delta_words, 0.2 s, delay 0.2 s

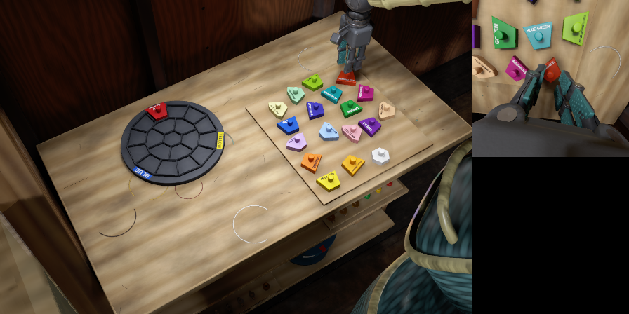R 282 1103 1119, 0 100 0, -36 0 93, 28. Base. Camera 1188, -3 81 58, 100 4 0

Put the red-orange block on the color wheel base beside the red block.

R down 35 away 2 tipaway 0 B500500500
